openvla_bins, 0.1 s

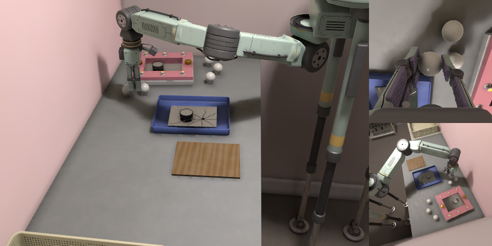R -177 -145 1585, 1 82 57, 2 -57 82, 36. Base. Camera 860, -2 -82 -57

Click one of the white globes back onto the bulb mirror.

129 114 139 128 128 128 55 128 128 128
